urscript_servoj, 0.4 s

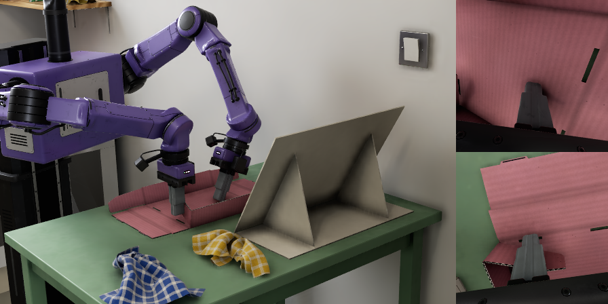R joints 104 29 68 96 -53 -88 17, 500 -88 35, 0 0 -100, -95 32 0, 0. L joints 127 9 20 92 19 -50 -3, 503 87 15, -13 -41 -90, 30 85 -43, 0. Torso joints 663. Base. Camera 1570 -1428 685, -54 79 -28, 83 56 -3
servoj([1.8089, 0.5016, 1.1822, 1.6717, -0.9310, -1.5344, 0.3035]) # right
rq_move(255) # right
servoj([2.2242, 0.1582, 0.3469, 1.6111, 0.3233, -0.8799, -0.0594]) # left
rq_move(255) # left
set_torso([0.663])
set_base([0.000, 0.000, 0.0000])

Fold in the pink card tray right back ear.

servoj([1.7767, 0.3586, 1.1971, 1.4842, -0.8850, -1.5469, 0.2628]) # right
servoj([2.1898, 0.1485, 0.3444, 1.5947, 0.3173, -0.8632, -0.0683]) # left
set_torso([0.662])
set_base([0.000, 0.000, 0.0003])
